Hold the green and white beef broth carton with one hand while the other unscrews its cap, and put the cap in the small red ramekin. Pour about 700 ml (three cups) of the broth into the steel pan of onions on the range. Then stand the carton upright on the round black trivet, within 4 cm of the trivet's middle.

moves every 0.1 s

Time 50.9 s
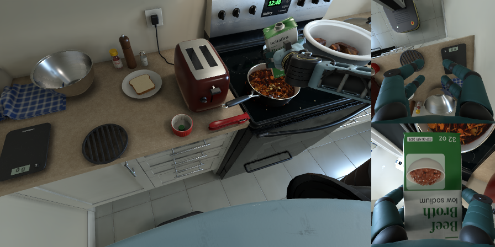C558 R583596387518538591411547499079t519452631i519547631m481547631r481452632e618552280 L383580296500600499400500494034t519525631i519475631m481475631r481525631e374537221

R433476488499489517500
R432478486499489517500
R432480485498489517500
R432482484498488516500
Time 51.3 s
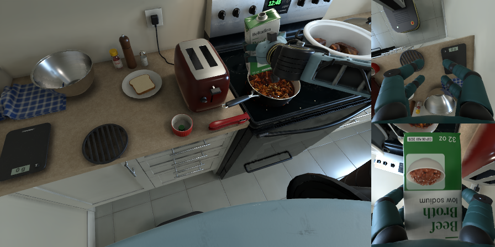C558 R560589384500541591405528487079t519452631i519547631m481547631r481452632e617552283 L383580296500600499400500494034t519525631i519475631m481475631r481525631e374537221

R432485482497488515500e489499522
R432487481497488514500e487498524
R432490479497488513500e485497526
R432492478497488512500
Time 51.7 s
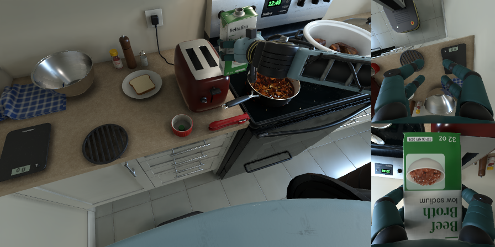C558 R537585378480542589404511474079t519452631i519547631m481547631r481452632e613552291 L383580296500600499400500495034t519525631i519475631m481475631r481525631e374537221

R433496477497488510500
R433498475497487508500
R434502474498487505500
R434504473499488502500
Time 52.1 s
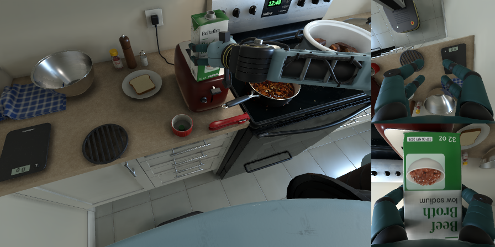C558 R514584370464542583408500460079t519452631i519547631m481547631r481452632e606553300 L383580296500600499400500494034t519525631i519475631m481475631r481525631e374537221

R435507472500488501500e464505533
R435510470500488500500e460507532
R437513469500488500500e456506530
R438516469500489500500
